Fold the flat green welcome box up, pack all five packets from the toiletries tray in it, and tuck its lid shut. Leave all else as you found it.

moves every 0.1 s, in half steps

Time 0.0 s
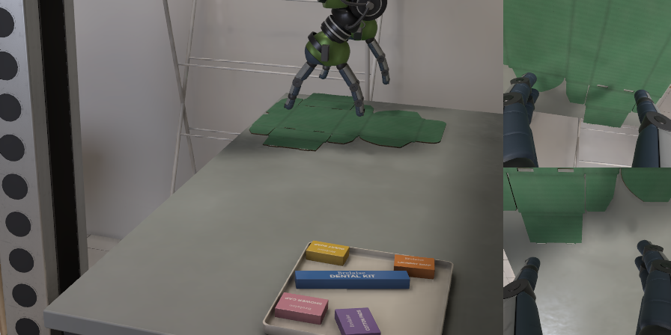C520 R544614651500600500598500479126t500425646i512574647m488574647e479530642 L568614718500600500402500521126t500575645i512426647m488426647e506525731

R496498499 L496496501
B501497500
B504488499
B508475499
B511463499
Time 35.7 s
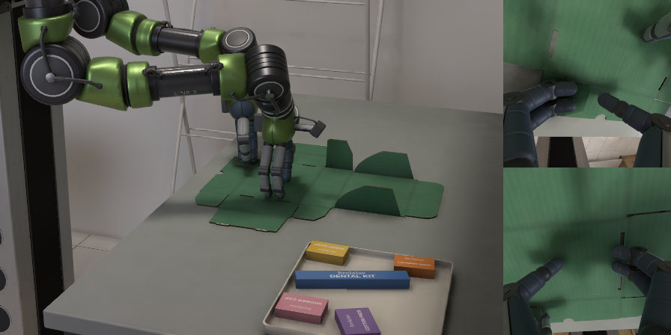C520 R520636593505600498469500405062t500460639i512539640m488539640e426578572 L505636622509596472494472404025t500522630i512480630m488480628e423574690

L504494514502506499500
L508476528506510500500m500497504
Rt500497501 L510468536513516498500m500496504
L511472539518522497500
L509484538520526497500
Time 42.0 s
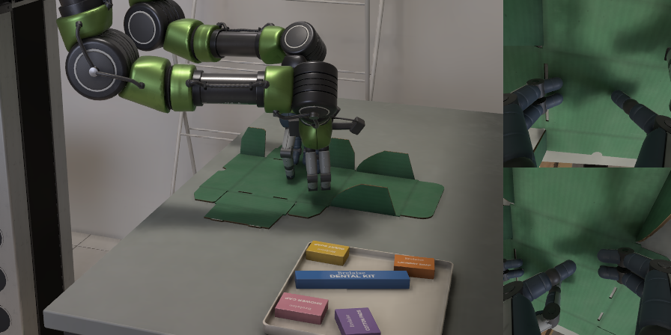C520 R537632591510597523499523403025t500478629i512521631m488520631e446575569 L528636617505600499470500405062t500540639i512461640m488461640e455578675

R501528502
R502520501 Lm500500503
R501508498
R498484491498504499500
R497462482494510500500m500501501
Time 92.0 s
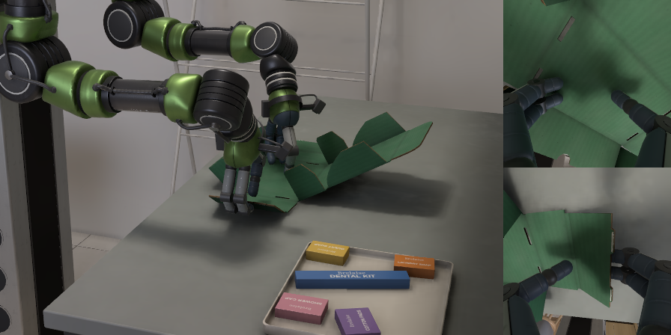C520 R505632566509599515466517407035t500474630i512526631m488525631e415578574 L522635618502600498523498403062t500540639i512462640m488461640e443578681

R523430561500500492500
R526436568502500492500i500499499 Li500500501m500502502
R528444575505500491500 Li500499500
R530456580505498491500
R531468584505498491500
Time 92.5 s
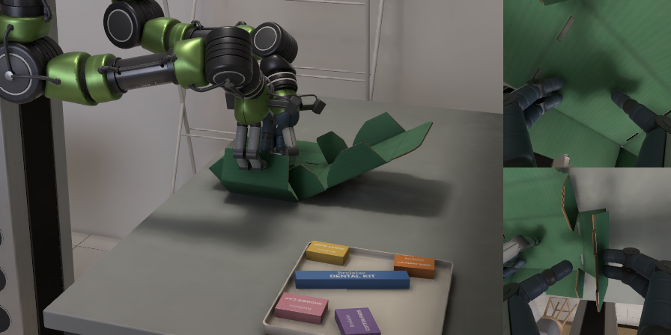C520 R510619579514598516467520408035t500474630i512526631m488526631e414578573 L522635618502600498523498403062t500540639i512461640m488461640e443578681

R523470563504500493500m500498500
R508462521506500495500 Li500500501m500502503
R494450484
R488444465504500499500
R489454467m500498500
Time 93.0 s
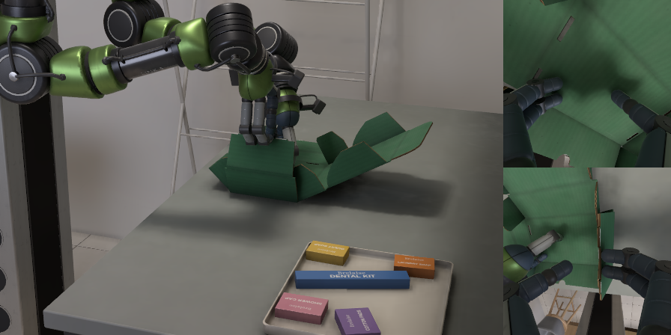C520 R513609586518597519469524408034t500474630i512525630m488525631e414578573 L522636618502600498523497403062t500540639i512461640m488461639e443578681

R494474479
Rm500500499
R501498498m500501500
hold
hold
Rt500492502i500508502m500509502 L488494492494492498500
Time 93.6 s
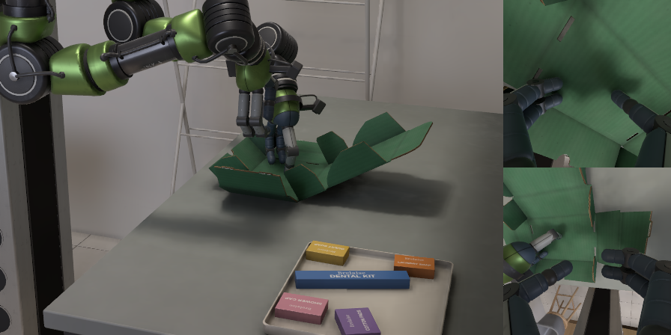C520 R512605583518596519469524408034t500474630i512525630m488525631e415578573 L522636618502600498523497403062t500540639i512461640m488461639e443578681

Rt500487509i500513509m500513509 L481468488494482498500
Rt500488509 L478444491490474499500
Ri500508506m500508506 L480428504487470502500m500500499
Rm500503502 L482426526483470507500m500499498
R499500504498500499500i500501501 L486430546480468513500
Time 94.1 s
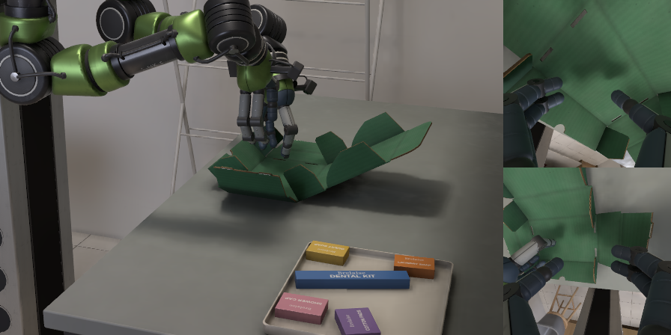C520 R512605583518596519469524408061t500460639i512538639m488538639e415578573 L518626617502600492539492408062t500540639i512461641m488462642e437578685

R511506518489502495500 L493436558476468516500
R524514532480504490500 L500444563476468518500
R530518540472504488500 L506460558475470520500
R531520543471504485500 L511474553474474524500
R531522543469506485500 L517486549472476525500
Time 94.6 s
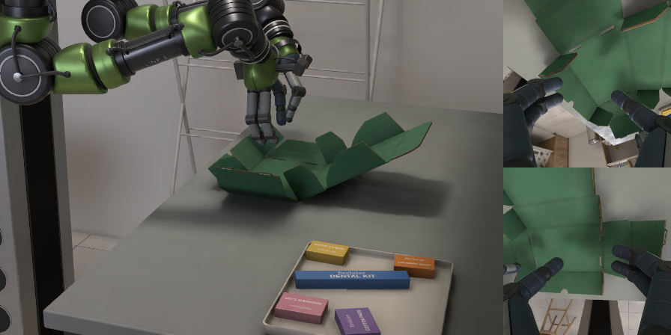C520 R516608588523597507468514406062t500460639i512539640m488539640e414578572 L518613629493596473561483423062t500540639i512461641m488461640e430577684

R526528545471506485500 L521494550472478525500
R521544550478504489500 L524498551474478526500
R514564556489502497500 L525500549474478526500
R506582558497500503500 L528500546474478526500
R498586556501500504500 L529506544474478526500
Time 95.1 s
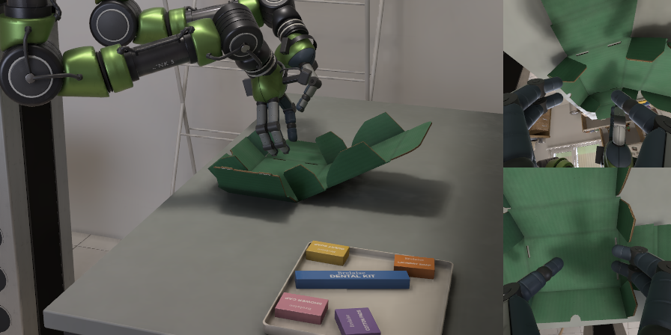C520 R522619600529595489465500406062t500460639i512539640m488539640e416578571 L523612640481583448578482441062t500540639i512461641m488461640e434577679

R493562538 L540514541480480532500
R494530519502500501500 L550524536487484536500
L560532530492488539500
R498506499 L560536524495490538500
R499530498 L544526515496492526500
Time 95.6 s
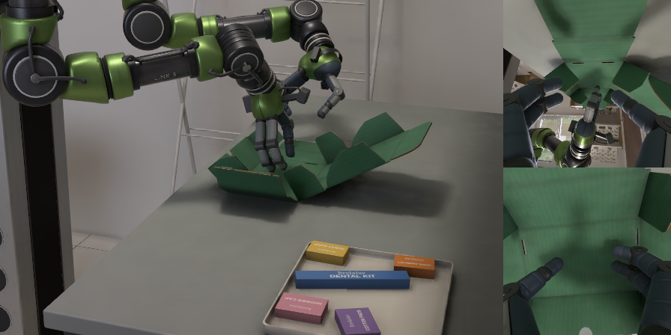C520 R522628605528596490465500406062t500460639i512539640m488539640e417578571 L534617648467569436588499453062t500540639i512461641m488461640e452578680

R498554499 L519512506500496513500
R498560499
R496546499500500500500
R496528499 L496498499
Rm500500503
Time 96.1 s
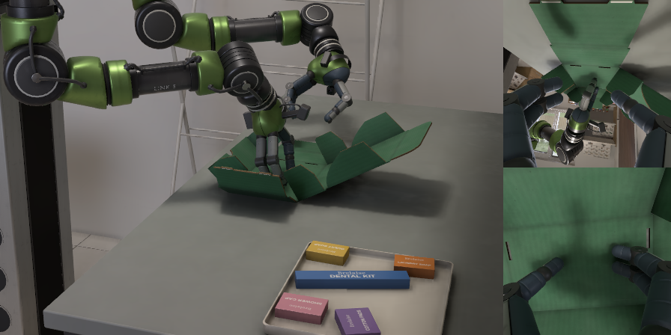C520 R522635605528595489465500406062t500460639i512539640m488539637e418578571 L537619649464567435589504454062t500540639i512461641m488461640e456577681

Rm500500504
Rt500499500
Rm500500505
hold
Rm500500506 Lt500510502i500491502m500491502
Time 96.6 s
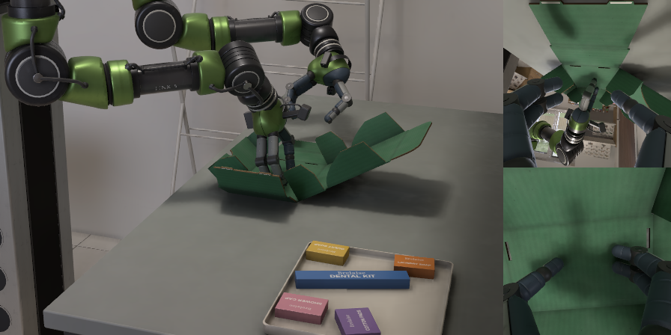C520 R522635605527596489465499406062t500460638i512539640m488539637e418578571 L537619649464567435589503454063t500540639i512461641m488461640e456578681

Lt500531502i500470502m500469502
Rt500499501m500500506 Lt500547496i500449495m500449495
Rm500500506 Lt500548488i500451488m500451488
Rm500500507 Lt500535485
Li500483489m500483489
